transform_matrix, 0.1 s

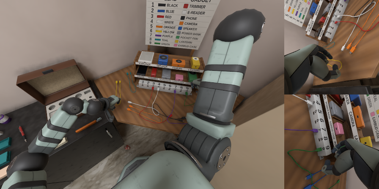R 274 -590 927, -11 -17 -98, 95 -29 -6, 16, tips 14 20 90, 14 59 92, 5 37 62, -9 34 55. L 483 -100 901, 18 -4 -98, -42 90 -12, 11, tips 14 -22 91, 14 -56 92, 6 -36 62, -9 -34 55. Base. Head -35 52. Camera 116 -45 1437, 51 -35 -78, -57 -82 0
right matrix: 0.277 0.955 -0.108 0.274 0.942 -0.292 -0.166 -0.590 -0.190 -0.056 -0.980 0.927; gripper: 0.016; thumb: 0.014 0.020 0.090; index: 0.014 0.059 0.092; middle: 0.005 0.037 0.062; ring: -0.009 0.034 0.055
left matrix: -0.891 -0.416 0.180 0.483 -0.430 0.902 -0.043 -0.100 -0.144 -0.116 -0.983 0.901; gripper: 0.011; thumb: 0.014 -0.022 0.091; index: 0.014 -0.056 0.092; middle: 0.006 -0.036 0.062; ring: -0.009 -0.034 0.055
base: 0.000 0.000 0.000
head: -0.605 0.899

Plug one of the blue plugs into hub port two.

right matrix: 0.518 0.848 -0.108 0.257 0.845 -0.527 -0.087 -0.594 -0.130 -0.046 -0.990 0.929; thumb: 0.015 0.019 0.090; index: 0.014 0.060 0.092; middle: 0.005 0.037 0.061
left matrix: -0.891 -0.416 0.180 0.483 -0.430 0.902 -0.043 -0.100 -0.145 -0.116 -0.983 0.901; gripper: 0.012; middle: 0.006 -0.037 0.061
